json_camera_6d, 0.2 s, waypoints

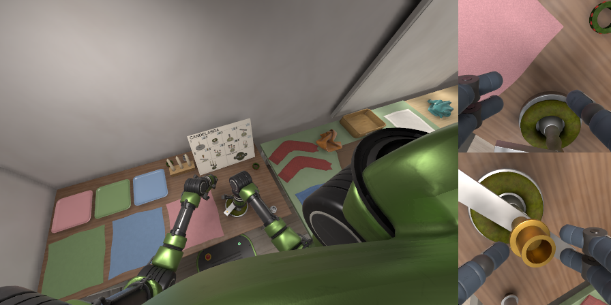R 48 243 899, -1 24 97, -3 -97 24, 44, tips 0 -31 145, 12 30 147, -12 30 146. L -105 214 933, 0 53 85, 54 -71 45, 55, tips 0 37 145, 12 -36 146, -12 -35 146. Base. Head -20 58. Camera 1073, 0 -53 -85
{"right": {"position": [0.048, 0.243, 0.899], "rotation": [-1.000, 0.025, -0.018, -0.029, -0.971, 0.238], "gripper": 0.044, "thumb": [0.000, -0.031, 0.145], "index": [0.012, 0.030, 0.147], "middle": [-0.012, 0.030, 0.146]}, "left": {"position": [-0.105, 0.214, 0.933], "rotation": [-0.841, -0.460, 0.284, 0.540, -0.714, 0.445], "gripper": 0.055, "thumb": [0.000, 0.037, 0.145], "index": [0.012, -0.036, 0.146], "middle": [-0.012, -0.035, 0.146]}, "base": [0.000, 0.000, 0.000], "head": [-0.350, 1.013]}

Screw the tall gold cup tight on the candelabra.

{"right": {"position": [0.049, 0.243, 0.898], "rotation": [-0.900, 0.368, -0.232, -0.413, -0.891, 0.190], "gripper": 0.044, "thumb": [0.000, -0.031, 0.145], "index": [0.012, 0.030, 0.147], "middle": [-0.012, 0.030, 0.146]}, "left": {"position": [-0.105, 0.214, 0.933], "rotation": [-0.841, -0.460, 0.284, 0.540, -0.714, 0.445], "gripper": 0.056, "thumb": [0.000, 0.037, 0.145], "index": [0.012, -0.036, 0.146], "middle": [-0.012, -0.035, 0.146]}, "base": [0.000, 0.000, 0.000], "head": [-0.352, 1.013]}
